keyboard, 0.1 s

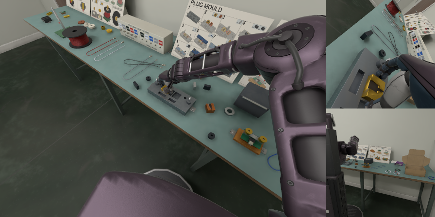R 13 453 423, 9 99 11, -65 -3 76, 53, tips 12 2 104, 20 67 106, 5 69 105, -9 35 48, -18 35 43. Base. Camera 498, 0 84 55, 100 0 0

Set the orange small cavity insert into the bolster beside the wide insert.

> z12 thumb 0 3 0 ring 0 1 -1 little 0 -1 2
